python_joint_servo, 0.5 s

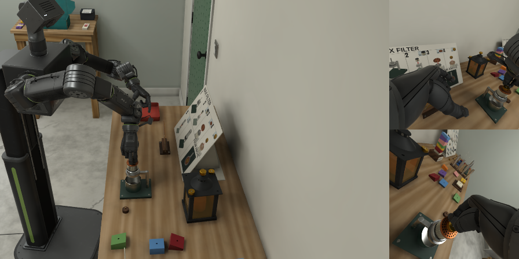R joints 122 21 -145 109 91 -77 155, 486 -225 166, 0 0 -100, 16 -99 0, 0, tips 22 47 97, 15 47 105, 3 49 105, -9 36 47, -18 35 43. L joints 42 42 -45 132 44 -67 86, 462 26 252, 0 -71 -71, -100 0 0, 44, tips 12 -1 105, 14 -79 106, 5 -37 74, -8 -32 63, -17 -31 53. Torso joints 829. Base. Camera 762 -1342 1096, -3 83 -56, 99 9 7
right.servo_j([2.127, 0.371, -2.522, 1.901, 1.595, -1.351, 2.707])
right.gripper.move(0.000)
right.move_thumb(0.022, 0.047, 0.097)
right.move_index(0.015, 0.047, 0.105)
right.move_middle(0.003, 0.049, 0.105)
right.move_ring(-0.009, 0.036, 0.047)
right.move_little(-0.018, 0.035, 0.043)
left.servo_j([0.739, 0.741, -0.784, 2.311, 0.766, -1.171, 1.498])
left.gripper.move(0.044)
left.move_thumb(0.012, -0.001, 0.105)
left.move_index(0.014, -0.079, 0.106)
left.move_middle(0.005, -0.037, 0.074)
left.move_ring(-0.008, -0.032, 0.063)
left.move_little(-0.017, -0.031, 0.053)
torso.move(0.829)
base.move(0.000, 0.000, 0.000)

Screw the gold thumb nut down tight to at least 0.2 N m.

right.servo_j([2.130, 0.365, -2.514, 1.914, 1.603, -1.353, 2.717])
right.move_thumb(0.016, 0.056, 0.092)
right.move_index(0.016, 0.032, 0.099)
right.move_middle(0.004, 0.034, 0.097)
right.move_little(-0.018, 0.034, 0.043)
left.servo_j([0.725, 0.754, -0.776, 2.321, 0.766, -1.155, 1.499])
left.gripper.move(0.081)
left.move_thumb(0.012, 0.011, 0.103)
left.move_index(0.018, -0.089, 0.104)
left.move_middle(0.003, -0.090, 0.105)
left.move_ring(-0.010, -0.088, 0.103)
left.move_little(-0.023, -0.086, 0.087)
base.move(0.000, 0.000, -0.001)
